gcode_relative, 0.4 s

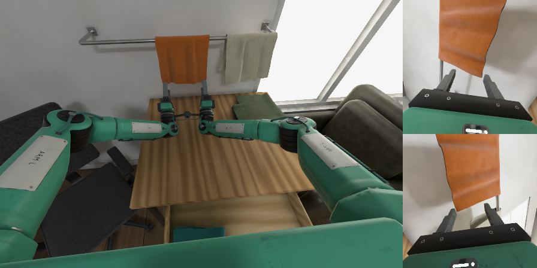R 820 -89 1009, 84 0 54, -54 -1 84, 69. L 820 94 1009, 85 0 53, 53 0 -85, 68. Base. Head -6 49. Camera 135 -8 1442, 65 -7 -75, -10 -99 0

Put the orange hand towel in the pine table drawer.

T1 G91 G1 X5.4 Y0.1 Z2.0 A0.2 B-2.5 C0.1 S68.8
T2 G91 G1 X5.9 Y0.5 Z2.2 A0.1 B-2.4 C0.0 S68.4
